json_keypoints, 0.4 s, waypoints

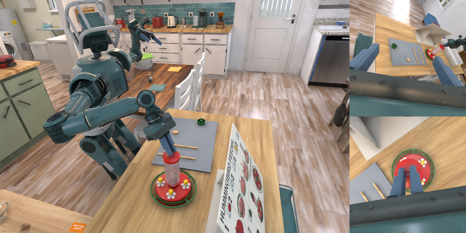R 460 -503 215, 40 -27 -88, -55 -83 0, 10. L 293 244 439, 71 -59 -38, -49 -80 34, 110. Base. Camera 542 -1076 718, -9 84 -53, 100 8 -4
{"right": {"points": [412.2, -471.1, 319.8, 468.2, -490.8, 214.4, 451.3, -516.1, 214.6]}, "left": {"points": [208.5, 315.2, 485.4, 261.6, 191.8, 461.6, 325.0, 296.2, 417.0]}, "base": [0.0, 0.0, 0.000]}

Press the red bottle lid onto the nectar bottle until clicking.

{"right": {"points": [411.8, -471.3, 300.3, 465.0, -494.8, 194.9, 454.0, -511.5, 195.0]}, "left": {"points": [208.4, 315.2, 485.5, 261.5, 191.8, 461.6, 324.9, 296.2, 417.1]}}
